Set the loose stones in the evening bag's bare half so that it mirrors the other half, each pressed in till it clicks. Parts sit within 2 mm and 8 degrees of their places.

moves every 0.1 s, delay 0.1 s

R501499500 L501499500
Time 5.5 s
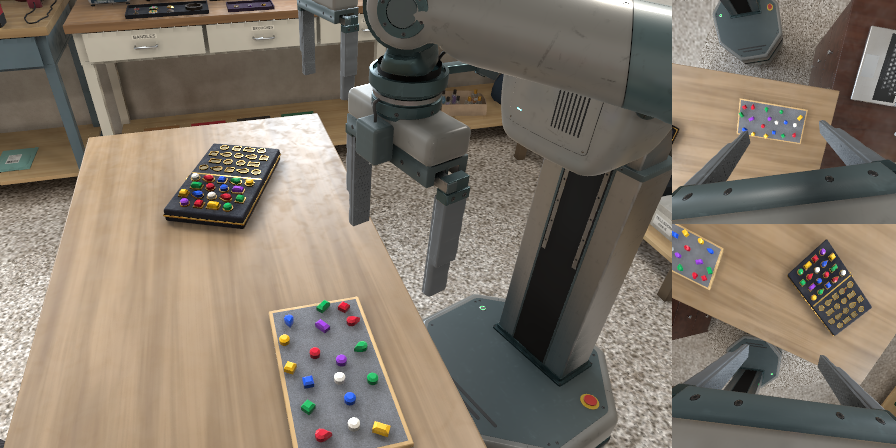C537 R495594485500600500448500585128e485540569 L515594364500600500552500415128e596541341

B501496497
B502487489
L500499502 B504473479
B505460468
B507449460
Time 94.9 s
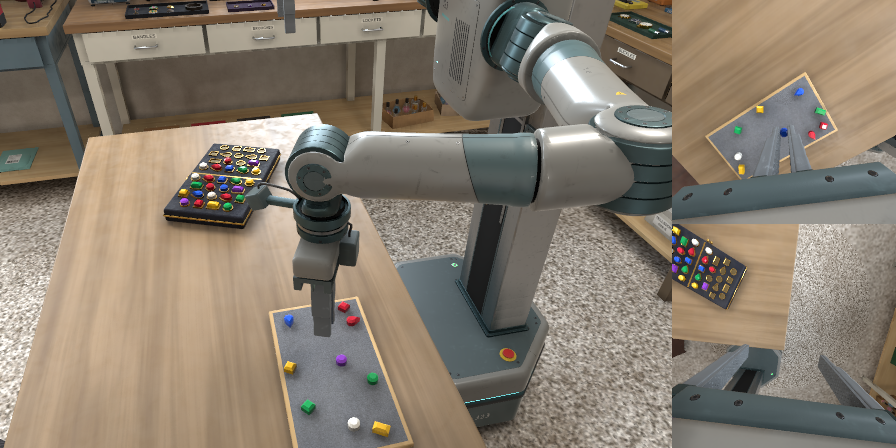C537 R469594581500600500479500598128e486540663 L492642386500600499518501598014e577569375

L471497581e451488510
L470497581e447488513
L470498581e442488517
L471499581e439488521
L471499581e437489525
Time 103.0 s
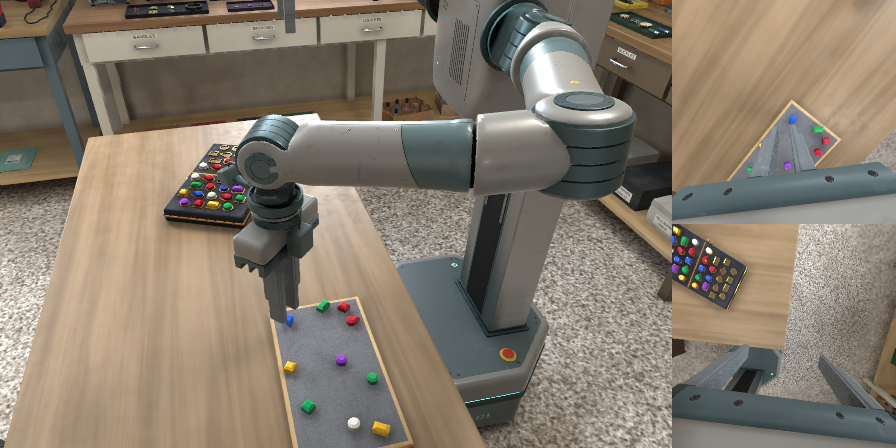C537 R469594581500600500479500598128e487540663 L482642381500600501552500586021e567568377

L524502421499507500500
L521507432499506500500
L516514448499504500500
L510517468499503500500
L505515484
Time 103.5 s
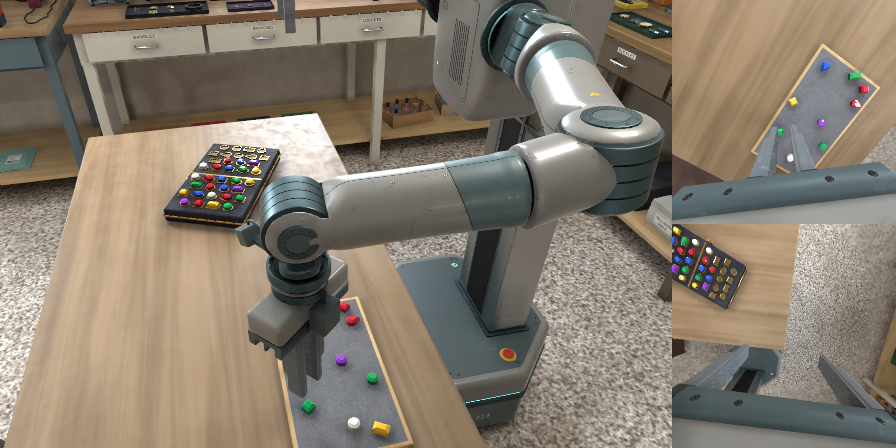C537 R469594581500600500479500598128e487540663 L490646355500600501558499582021e572571376

L503510494
hold
hold
hold
hold
hold
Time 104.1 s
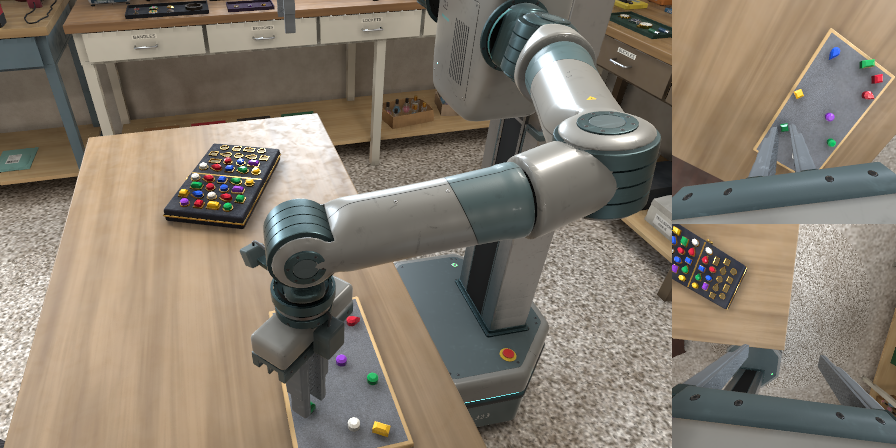C537 R469594581500600500479500598128e486540663 L490649353500600500558500581021e572572376

hold
L500498503
L500498504
hold
hold
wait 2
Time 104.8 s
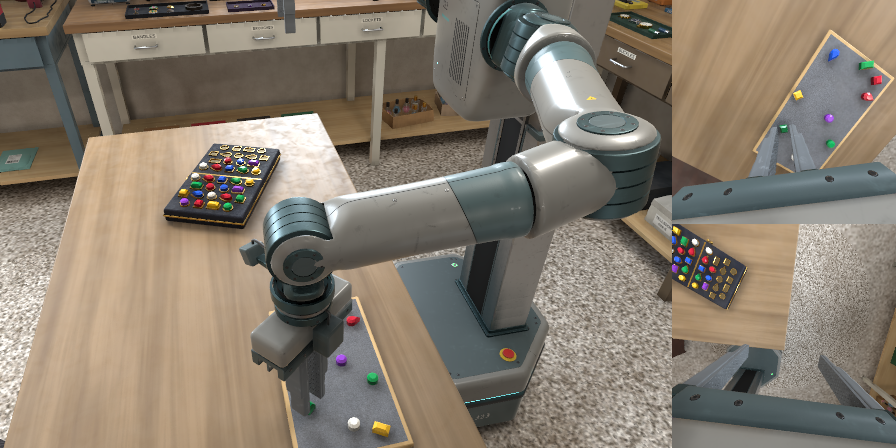C537 R469594581500600500479500598128e486540663 L490649354500600500558500581021e572572376

L500505502
L500510502e495500501
L500511502
L500507501
L500503501
L501501501500500500479
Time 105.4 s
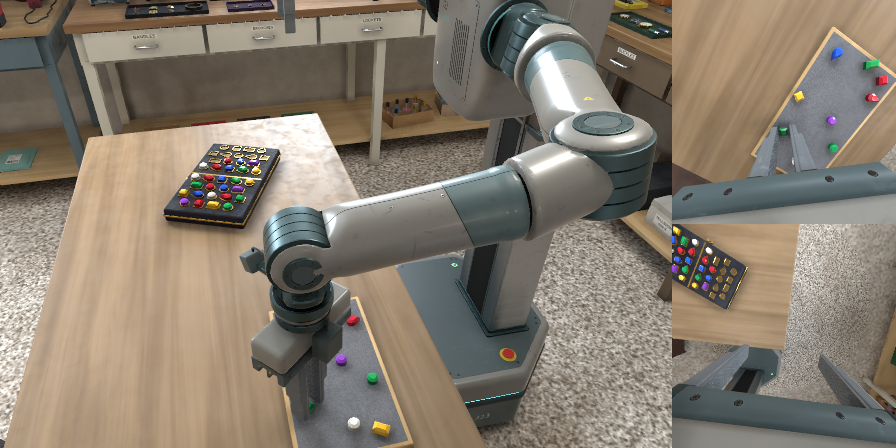C537 R469594581500600500479500598128e486540663 L490653354500600500558500581021e571572376

hold
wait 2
L501497501
L501490501
L500481503
L499475511500499500500
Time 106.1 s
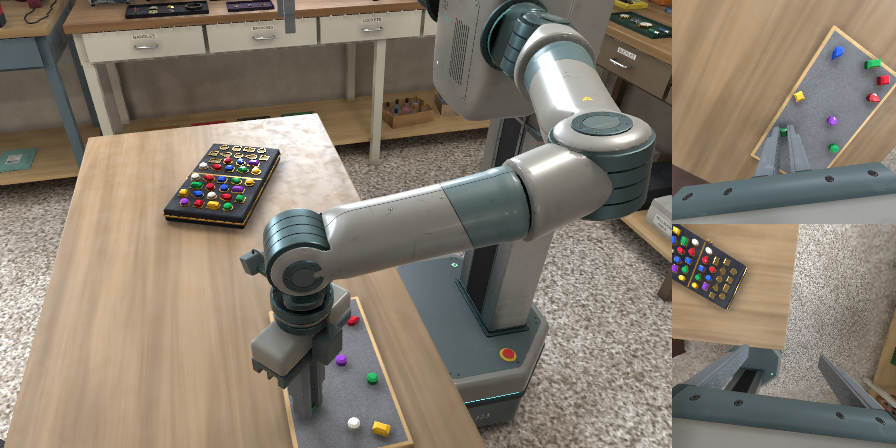C537 R469594581500600500479500598128e486540663 L490652354500600500558500581013e572572376

L497473523500498500500
L493476543500497500500
L488481563500495500500
L486487577500494500500e487490503
L484491583500493500500
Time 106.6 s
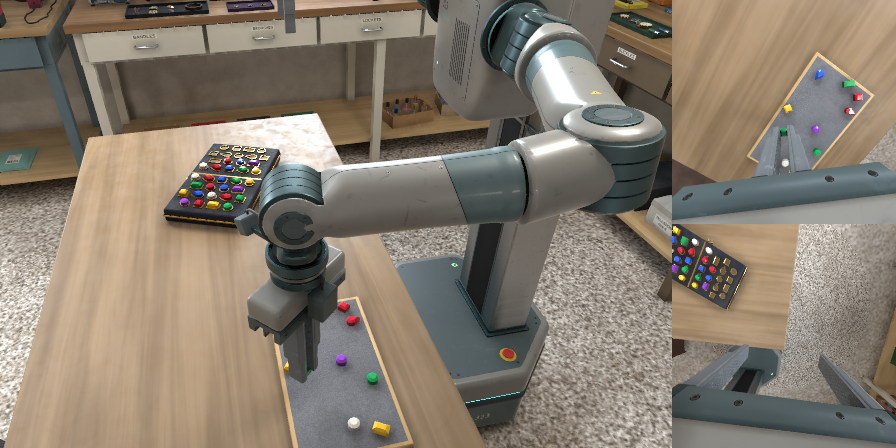C537 R469594581500600500479500598128e486540663 L487643368500600500555500583013e571569376

L485494586501493500500
L485496586501493500500
L485497586501493500500
L485498586501493500500e460491512
L484498586501493500500e454488516
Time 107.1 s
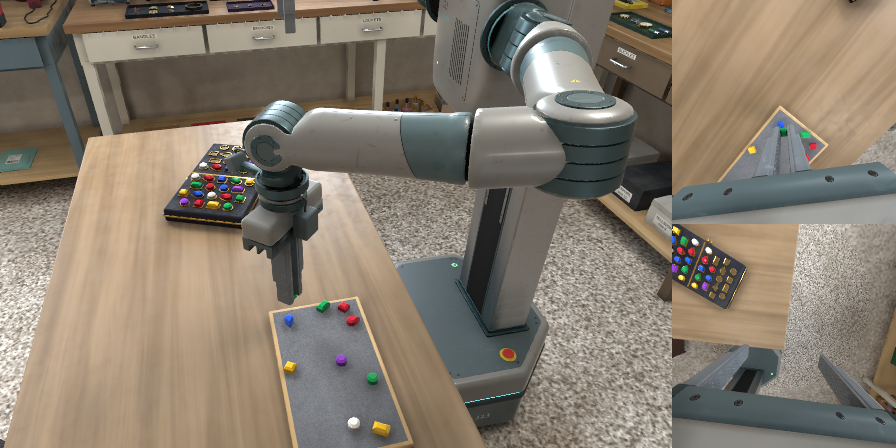C537 R469594581500600500479500598128e486540663 L480641401500600499547501588013e560566379

L485499586501493500500
L485498586501493500500
L485498586501493500500
L485499585501493500500
L485500585500493500500e440490536
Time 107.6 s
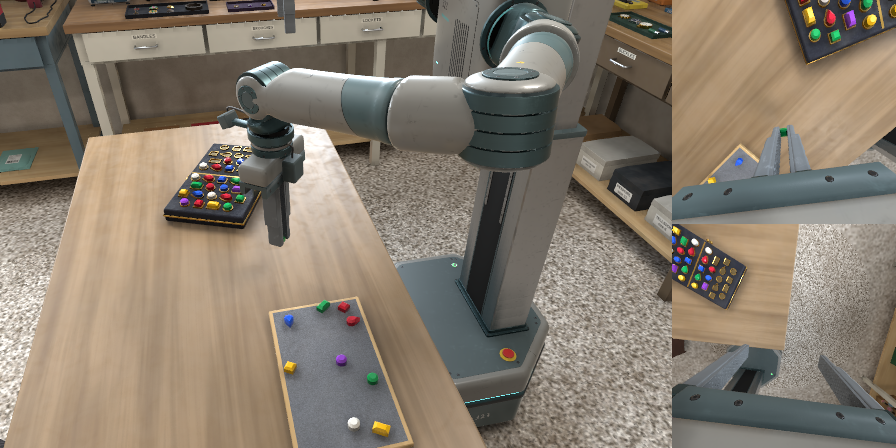C537 R469594581500600500479500598128e486540663 L473641435500600499538500593013e540562388

L485500585500493500500e440490540
L484499585500493500500e440490545
L485499585501493500500e441493550
L485499585501494501500
L485499585501494501500
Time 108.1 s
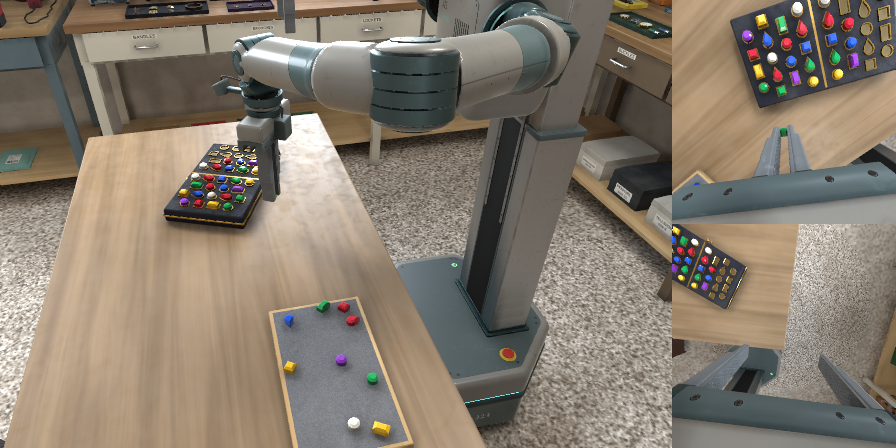C537 R469594581500600500479500598128e486540663 L467641469501600499529500596013e516558406

L485499585501493501500
L485500584501493500500e451499566
L486501580501493500500
L489502565500495500500
L492504547500496501500
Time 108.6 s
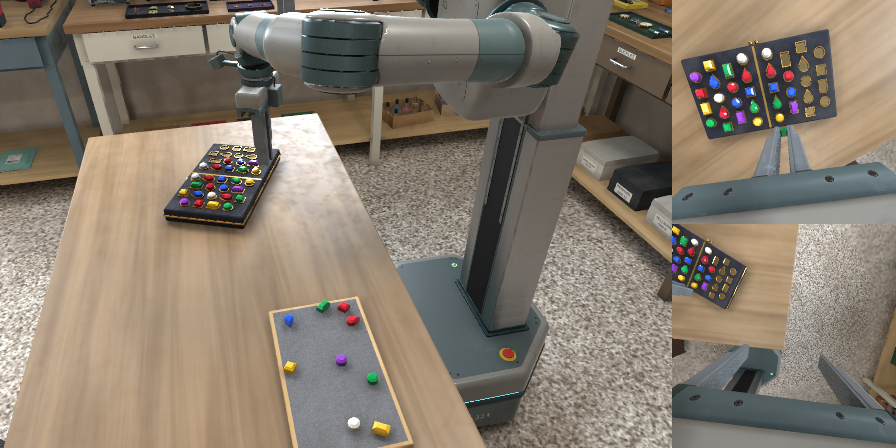C537 R469595581500600500479500598128e487540663 L460642502501600500520500598013e497557430

L496506526
L499508512
hold
hold
hold
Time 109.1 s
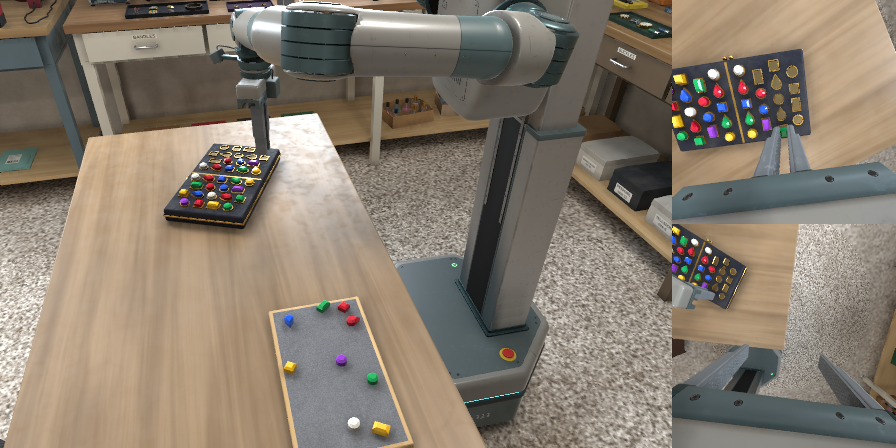C537 R469594581500600500479500598128e486540663 L458644511500600500517500599013e494558436

L501500499
hold
hold
hold
hold
L502499498
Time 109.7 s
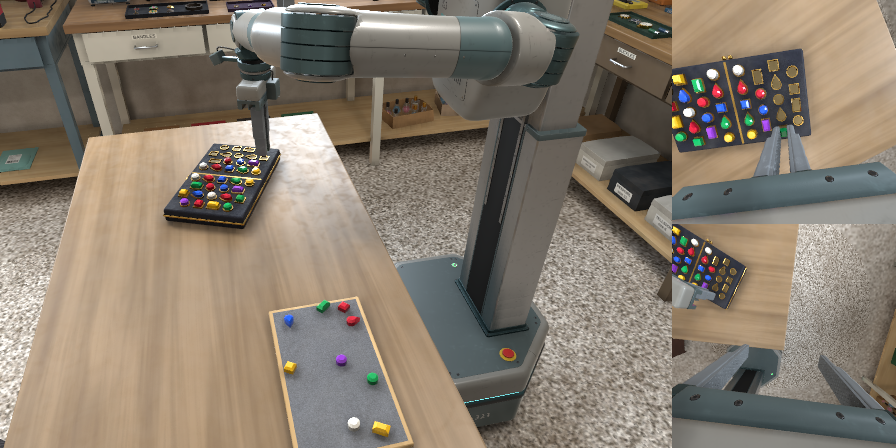C537 R469595581500600500479500598128e487540663 L458644511500600500517500599013e494559436

L502500497
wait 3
L501499499
hold
hold
L501501499
L501504500
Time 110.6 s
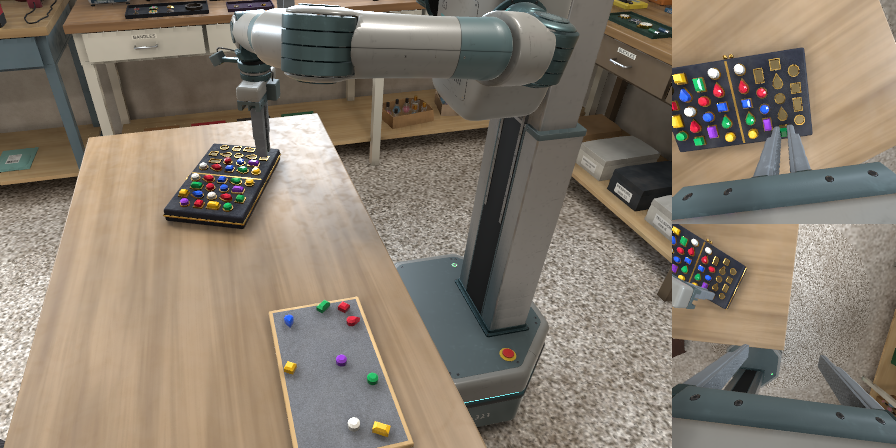C537 R469595581500600500479500598128e487540663 L458645511500600500517500599013e494559436

L501507500
L501508500
L501508499
L501508499
L501509499
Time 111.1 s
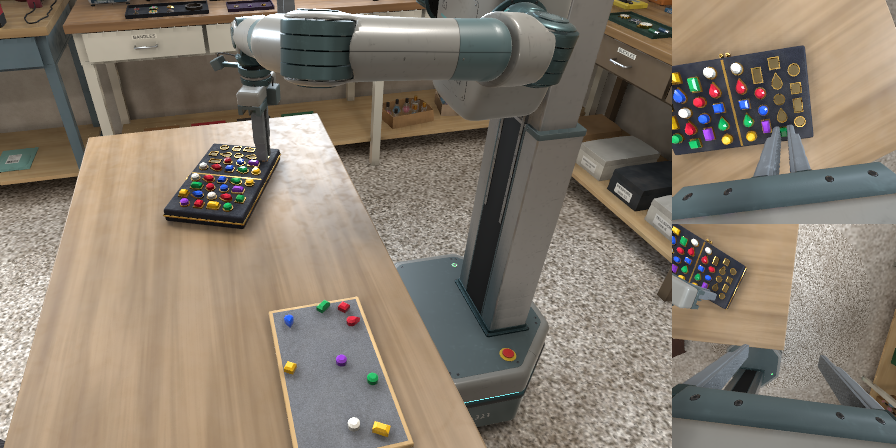C537 R469594581500600500479500598128e487540663 L458647511500600500517500599013e494560436

L501512499
hold
hold
L501505498
L501500498
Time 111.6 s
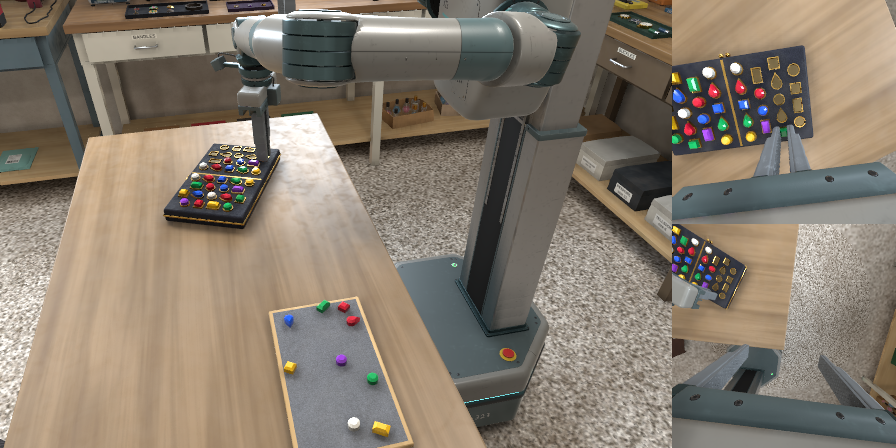C537 R469595581500600500479500598128e486540663 L458647511500600500517500598013e494561436

L501499498
hold
hold
hold
hold
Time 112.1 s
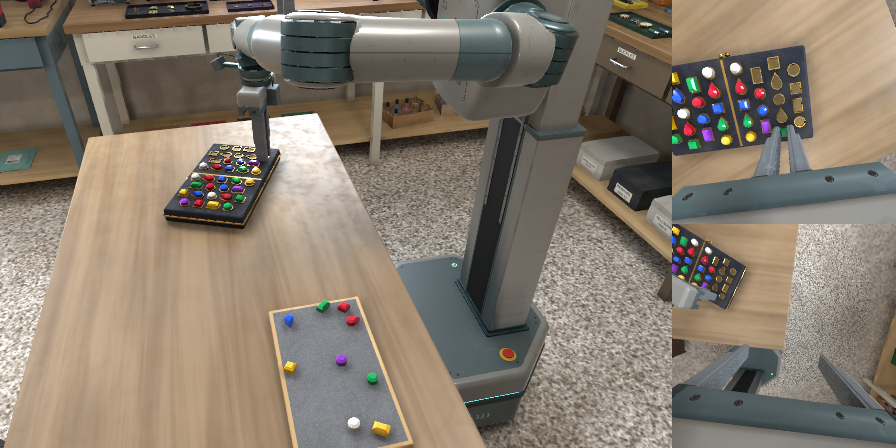C537 R469594581500600500479500598128e487540663 L458647511500600500517500599013e494561436

hold
L501499499500500500510
L501499499500500500506
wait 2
L501495500
L501488499
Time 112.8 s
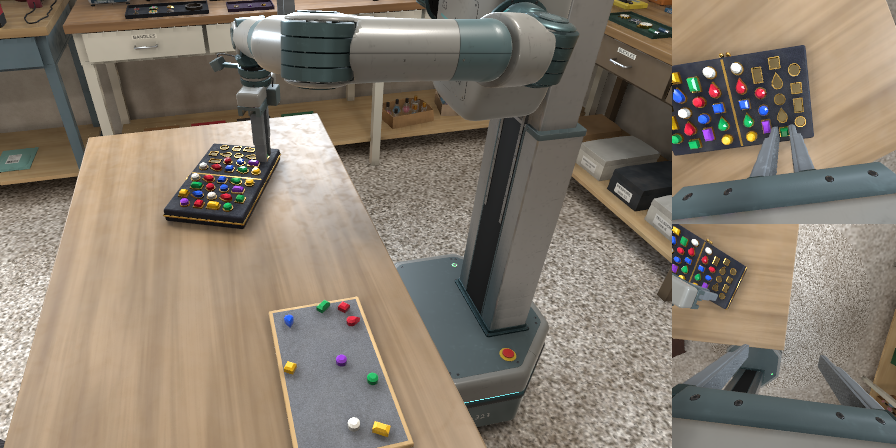C537 R469594581500600500479500598128e487540663 L458647511500600500517500599019e494561436

L502484494
L505485486
L510490469500500500505e515493474
L516494449e525495458
L520497431e536499443
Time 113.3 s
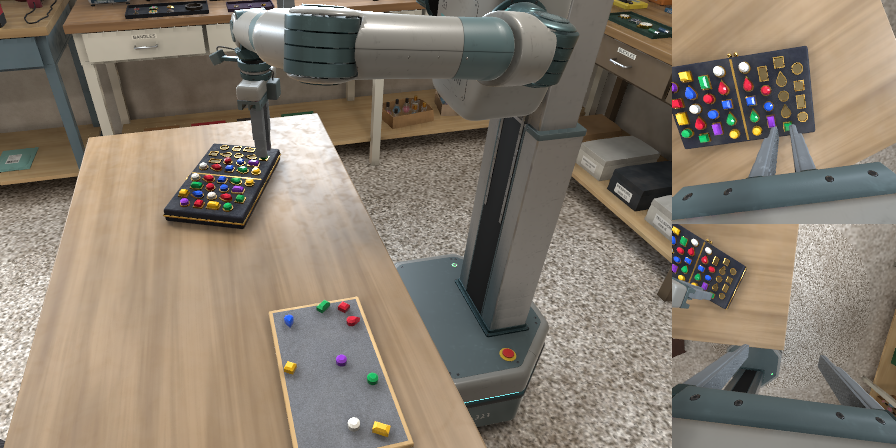C537 R469595581500600500479500598128e487540663 L460643505500600500517500599024e498557429

L523498422e544501437
L524498419e550504436
L524499419e553504440
L524499419e556505444
L524499419e559507447
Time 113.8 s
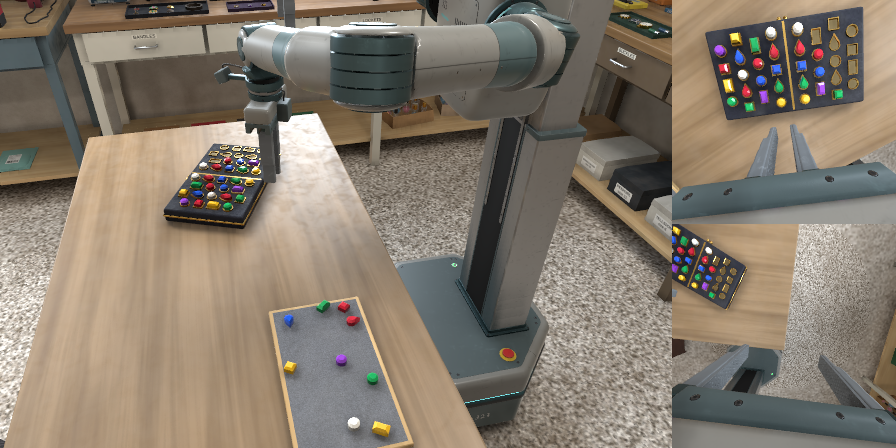C537 R469594581500600500479500598128e487540663 L468642475500600500517500598024e518558404

L525499419e561507452
L525499419e563507456
L525500419
L525500420
L524499420
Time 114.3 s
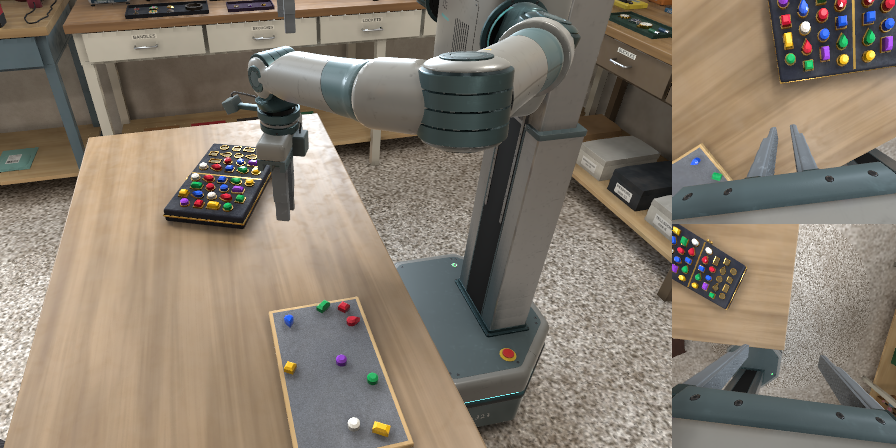C537 R469594581500600500479500598128e487540663 L478642443500600500517500598024e544561386

L524499420
L524499419e556510480
L524499419
L524499419
L524499420
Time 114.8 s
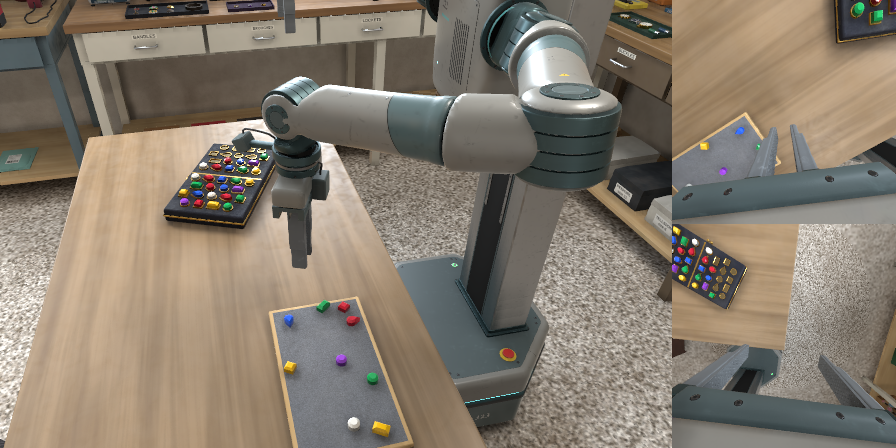C537 R469594581500600500479500598128e486540663 L487642410500600501517499598024e567566377

L524499420
L524499420
L524500420
L524500420e524505498
L524501420e519502499
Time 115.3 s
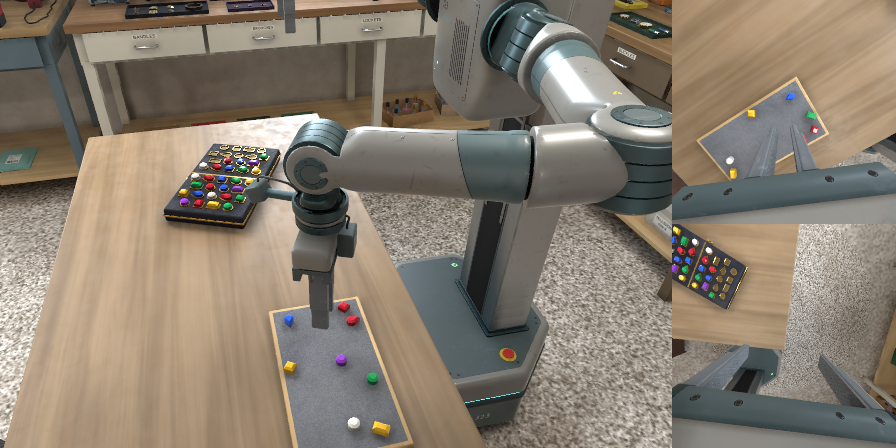C537 R469594581500600500479500598128e486540663 L496642378500600501517499598024e582571375

L524502421
L521507431
L516513447
L510516466
L506515483
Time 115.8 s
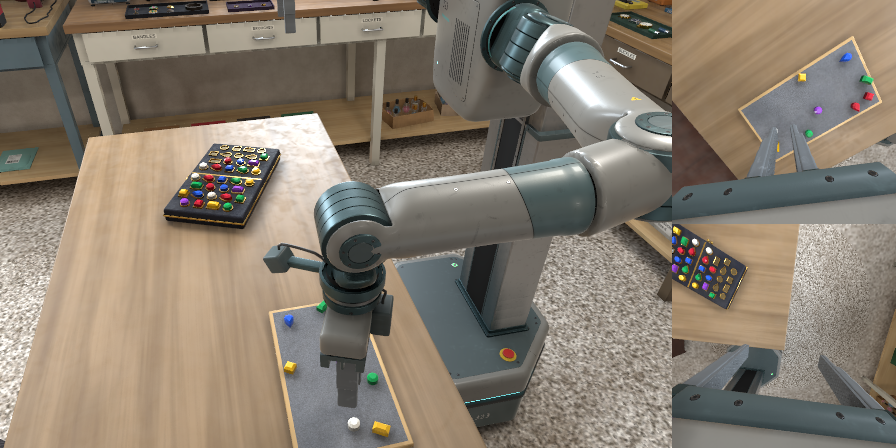C537 R469594581500600500479500598128e486540663 L504646350500600501517499598024e586572375

L502510494
L501505499
hold
hold
hold
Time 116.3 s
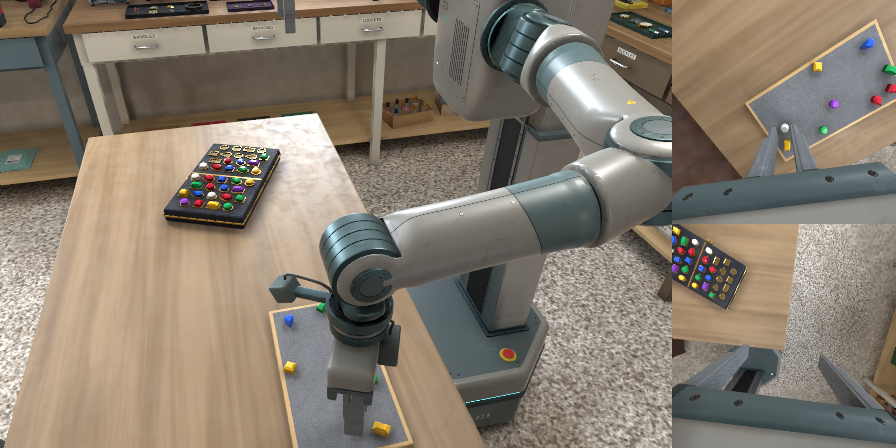C537 R469594581500600500479500598128e486540663 L505649347500600500517500598024e585573375

hold
hold
L500498502
L500498504
hold
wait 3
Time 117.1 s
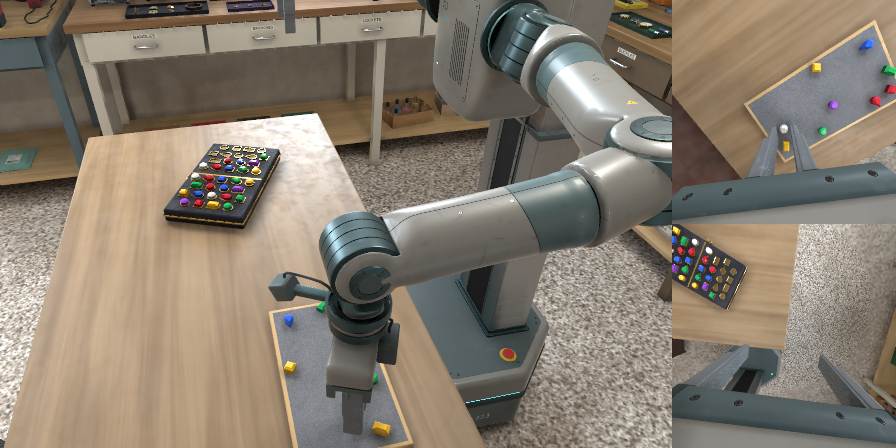C537 R469594581500600500479500598128e486540663 L505649348500600500517500598024e586573375

L500504501
L500510501
L500511501
L500508501
L501503501
L501500501500500500476
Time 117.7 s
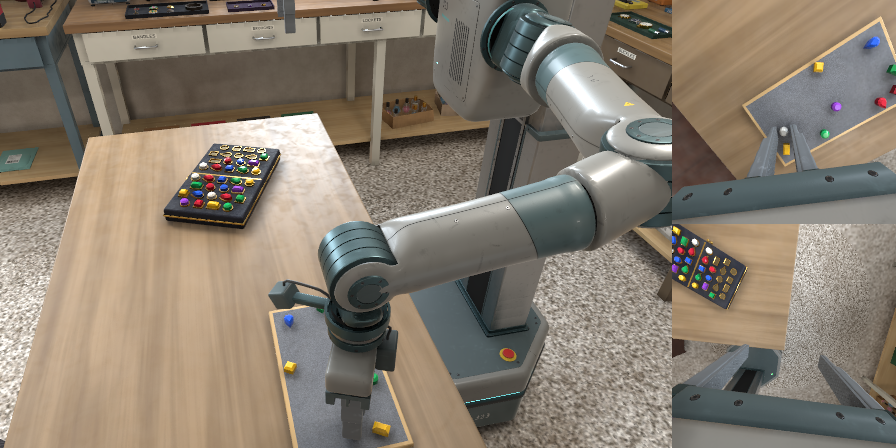C537 R469594581500600500479500598128e486540663 L505653348500600500517500599024e585573375

hold
hold
hold
L501497501
L501490501
L500481503
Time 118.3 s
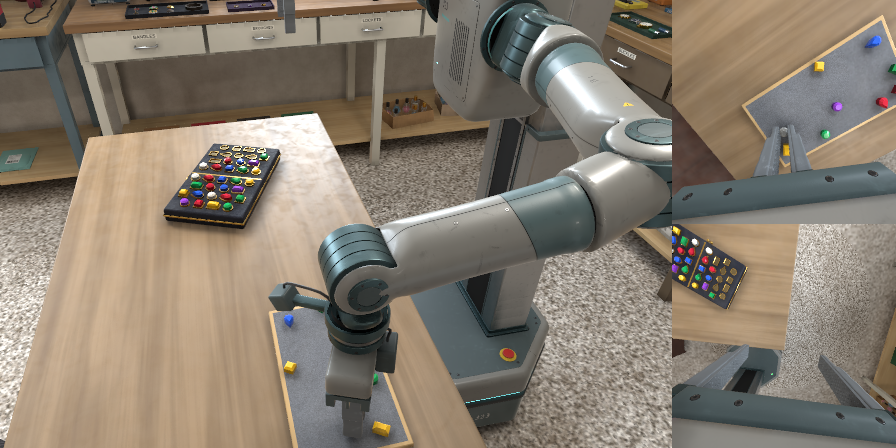C537 R469594581500600500479500598128e486540663 L505652348500600500517500599014e585573375

L497475511
L493473522
L486477542
L479482561
L474487575e481489502
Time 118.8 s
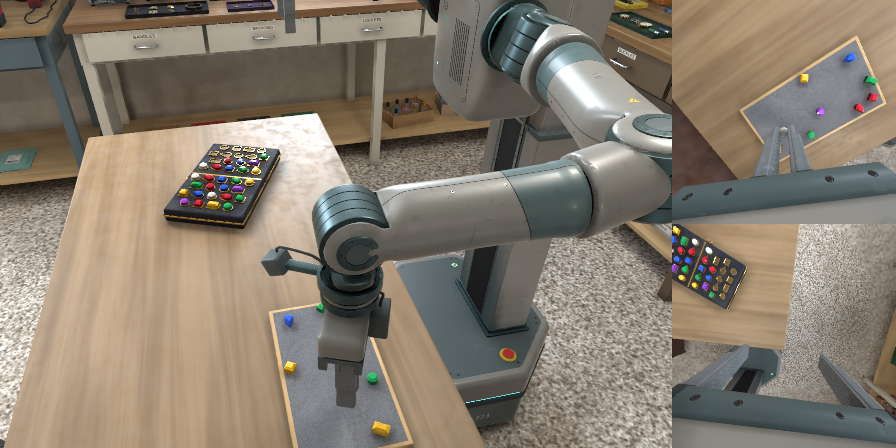C537 R469594581500600500479500598128e486540663 L501644358500600500517500599014e584572375

L472491581
L471494583
L471496584
L471497584
L471497584e453488510
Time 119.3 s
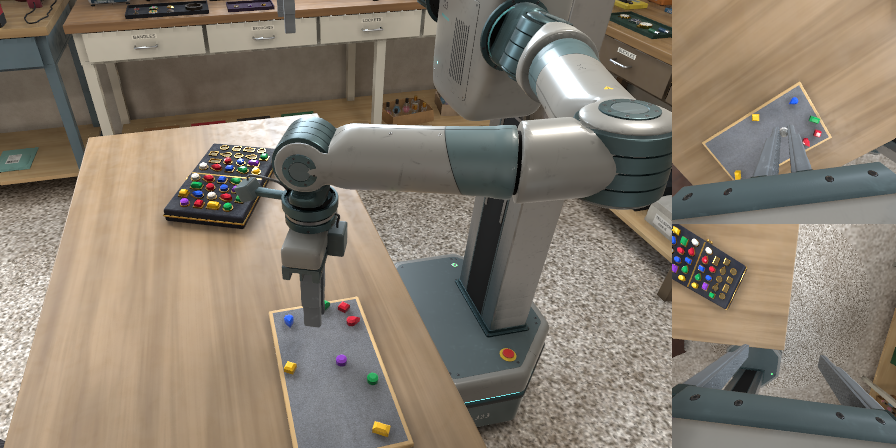C537 R469594581500600500479500598128e486540663 L489641390500600499517501599014e572568376

L471498584e449486513
L472498584e446486516
L472499584e440487521
L471499584
L471499583
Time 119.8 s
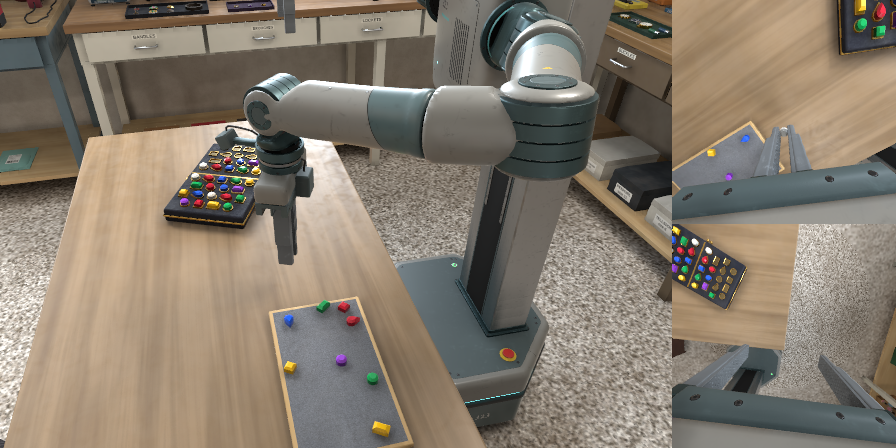C537 R469594581500600500479500598128e486540663 L477641423500600499517501599014e550562383

L472499583
L471499583e436491538
L471499583e435492544
L471499583e437492548
L472499583e439495552
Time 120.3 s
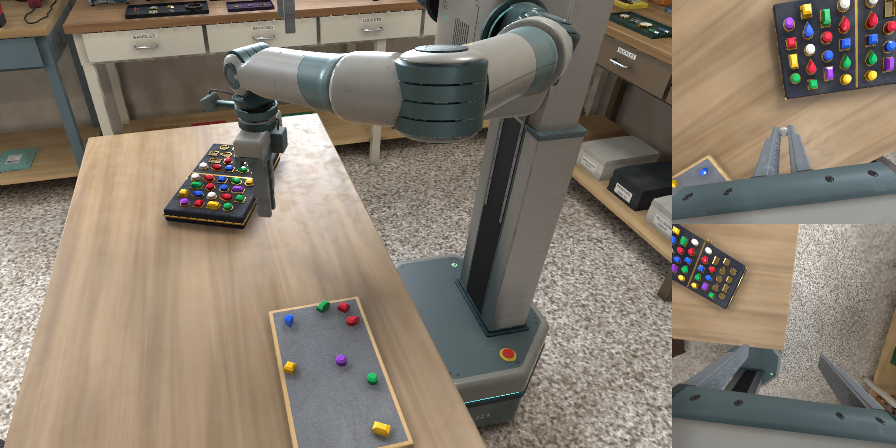C537 R469595581500600500479500598128e486540663 L465641456501600499517500599014e525559398

L472499583e441496557
L471499583
L471499583
L472499583
L472500582
